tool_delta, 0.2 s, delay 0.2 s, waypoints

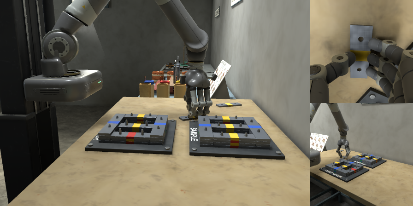R 161 305 1093, 0 100 0, 37 0 -93, 21, tips 0 -23 176, 30 21 178, 0 21 178, -30 21 178. Base. Camera 334, 0 24 97, 100 1 0

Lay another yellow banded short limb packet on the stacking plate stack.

R500500501500500499480t500504500i500496500m500496500r500496500 B500500500
